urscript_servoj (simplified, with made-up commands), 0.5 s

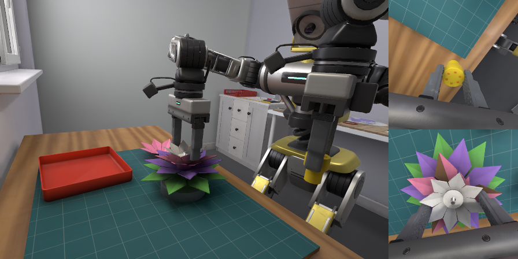R joints 103 19 -103 84 -77 83 -110, 481 -57 879, 1 0 -100, -12 -99 0, 81. L joints 134 41 -130 103 -60 76 148, 434 209 943, 0 0 -100, -98 -19 0, 32. Torso joints 301. Base. Camera 768 326 1057, -61 -75 -26, -79 61 7
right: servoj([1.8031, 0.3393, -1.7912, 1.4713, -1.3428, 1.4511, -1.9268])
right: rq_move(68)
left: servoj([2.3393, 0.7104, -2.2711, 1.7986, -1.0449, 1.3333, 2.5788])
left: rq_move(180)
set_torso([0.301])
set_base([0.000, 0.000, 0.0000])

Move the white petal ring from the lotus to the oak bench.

right: servoj([1.8484, 0.3380, -1.7572, 1.4539, -1.3056, 1.5085, -1.9378])
right: rq_move(74)
left: rq_move(252)
set_base([0.000, 0.000, -0.0001])
